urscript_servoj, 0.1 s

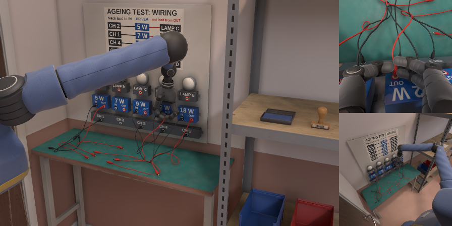R joints 112 44 -121 86 -68 19 45, 883 -382 193, 7 12 -99, 6 99 13, 0, tips 0 -14 159, 15 4 160, -15 13 161. Torso joints 685. Base. Camera -706 -1167 817, 86 41 -32, 43 -90 0
servoj([1.9602, 0.7757, -2.1097, 1.4941, -1.1920, 0.3319, 0.7891])
rq_move(255)
set_thumb([0.000, -0.014, 0.159])
set_index([0.015, 0.004, 0.160])
set_middle([-0.015, 0.013, 0.161])
set_torso([0.685])
set_base([0.000, 0.000, 0.0000])

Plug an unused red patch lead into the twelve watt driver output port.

servoj([1.9561, 0.7652, -2.1089, 1.4725, -1.1899, 0.3357, 0.7808])
set_thumb([0.000, -0.001, 0.151])
set_index([0.015, -0.005, 0.155])
set_middle([-0.015, 0.002, 0.155])
set_base([0.000, 0.000, 0.0003])
